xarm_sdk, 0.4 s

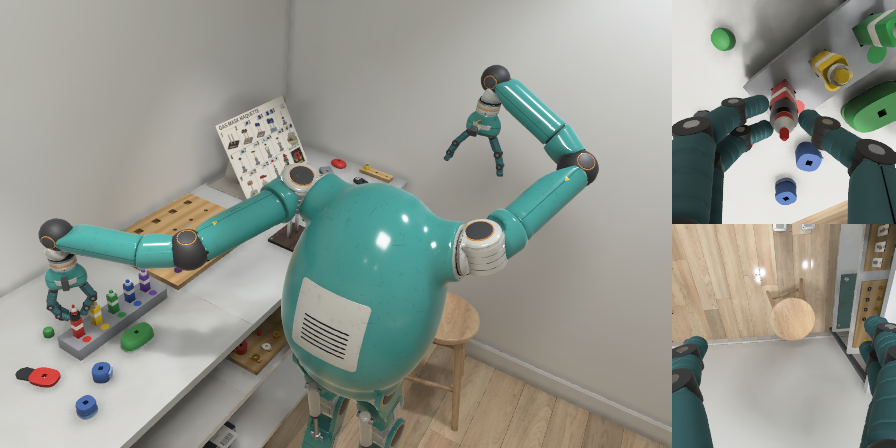R 361 -90 1233, 0 0 -100, 0 100 0, 126, tips 0 -75 146, 12 74 147, -12 74 147. L -448 588 895, 1 0 -100, 78 -63 1, 22, tips 0 21 146, 12 -21 147, -12 -16 146. Base. Camera -1047 -434 1896, 74 39 -55, 52 -85 9
right.set_servo_cartesian([361.4, -89.5, 1232.8, 179.9, 0.0, 179.9])
right.set_gripper_position(850)
right.move_thumb(0.0, -74.9, 145.6)
right.move_index(11.5, 73.6, 146.7)
right.move_middle(-11.5, 73.6, 146.7)
left.set_servo_cartesian([-448.2, 588.3, 894.7, 179.5, -0.4, 51.3])
left.set_gripper_position(150)
left.move_thumb(0.0, 21.0, 145.5)
left.move_index(11.5, -20.5, 147.1)
left.move_middle(-11.5, -16.3, 145.6)
base.move(0.0, 0.0, 0.0)

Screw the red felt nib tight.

right.set_servo_cartesian([361.3, -89.4, 1233.0, 179.9, 0.0, 179.9])
left.set_servo_cartesian([-447.7, 590.2, 896.7, 179.4, 0.2, 105.7])
left.set_gripper_position(181)
left.move_thumb(0.0, 22.4, 145.5)
left.move_index(11.5, -22.2, 147.1)
left.move_middle(-11.5, -20.2, 146.6)
base.move(0.1, 0.0, 0.0)
